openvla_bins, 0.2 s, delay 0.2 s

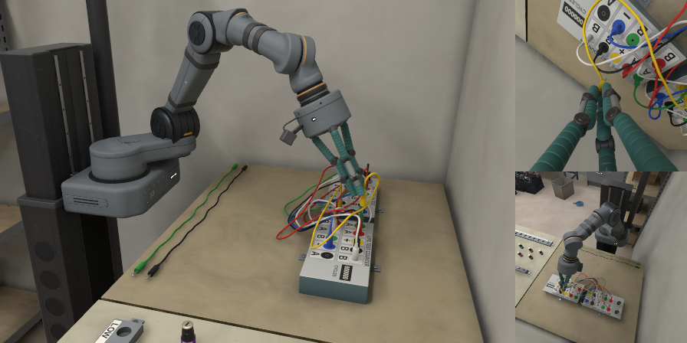R 203 35 919, 45 89 10, -78 33 53, 8. Base. Camera 1340, 1 -93 -36

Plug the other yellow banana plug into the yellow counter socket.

128 138 132 128 128 128 1 128 128 128
